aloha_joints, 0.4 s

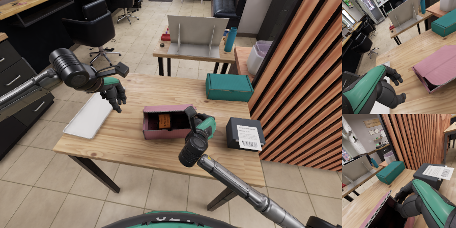R joints 10 23 -51 115 -39 -85 145, 464 -90 106, 78 29 -55, 33 -94 -4, 0, tips 14 37 124, 23 51 126, 6 50 125, -10 43 56, -22 42 51. L joints 42 58 -44 123 48 -81 56, 451 186 186, -11 -12 -99, -99 -4 11, 27, tips 15 -25 124, 24 -68 125, 6 -68 125, -10 -40 66, -21 -39 60. Torso joints 339. Base. Head 1 48. Camera 96 1 571, 64 1 -77, 2 -100 0
[0.739, 1.006, -0.768, 2.144, 0.840, -1.414, 0.984, 0.29, 0.015, -0.025, 0.124, 0.024, -0.068, 0.125, 0.006, -0.068, 0.125, -0.010, -0.040, 0.066, -0.021, -0.039, 0.060, 0.178, 0.405, -0.887, 2.012, -0.687, -1.483, 2.525, 0.00, 0.014, 0.037, 0.124, 0.023, 0.051, 0.126, 0.006, 0.050, 0.125, -0.010, 0.043, 0.056, -0.022, 0.042, 0.051, 0.339, 0.000, 0.000, 0.000, 0.017, 0.839]

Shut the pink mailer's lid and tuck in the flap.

[0.849, 0.930, -0.808, 2.068, 0.911, -1.554, 0.822, 0.29, 0.015, -0.026, 0.124, 0.024, -0.068, 0.125, 0.006, -0.068, 0.126, -0.010, -0.040, 0.065, -0.021, -0.039, 0.059, 0.179, 0.405, -0.887, 2.010, -0.680, -1.480, 2.519, 0.00, 0.015, 0.057, 0.116, 0.021, 0.042, 0.122, 0.006, 0.046, 0.123, -0.010, 0.043, 0.055, -0.022, 0.042, 0.051, 0.339, 0.000, 0.000, 0.000, 0.018, 0.839]
